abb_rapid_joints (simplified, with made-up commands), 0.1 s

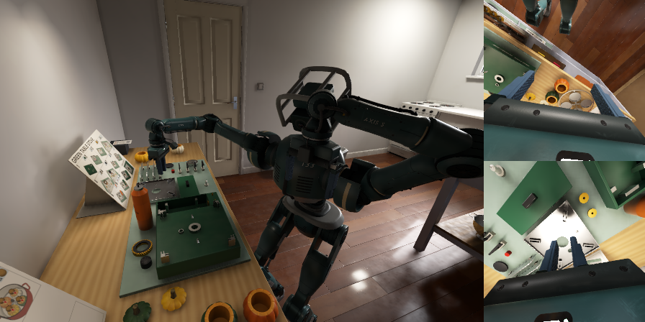R joints 134 68 -127 82 -76 98 -122, 445 -480 154, -1 1 -100, 75 66 0, 24. L joints 155 42 -110 107 142 -102 62, 309 171 327, 0 0 -100, 0 100 0, 110. Torso joints 315. Base. Camera 777 419 618, -62 -67 -42, -74 67 2
T_ROB_R: MoveAbsJ [133.8,68.4,-126.5,82.0,-75.6,97.6,-122.1], v10, fine, tool0;
T_ROB_R: g_MoveTo 23.6;
T_ROB_L: MoveAbsJ [154.6,41.7,-109.9,106.6,141.5,-101.9,62.0], v10, fine, tool0;
T_ROB_L: g_MoveTo 110.0;
Set_torso [314.6];
Set_base [0.0,0.0,0.0];

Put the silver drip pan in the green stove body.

T_ROB_R: MoveAbsJ [128.6,67.1,-126.6,71.7,-76.5,94.1,-124.7], v500, fine, tool0;
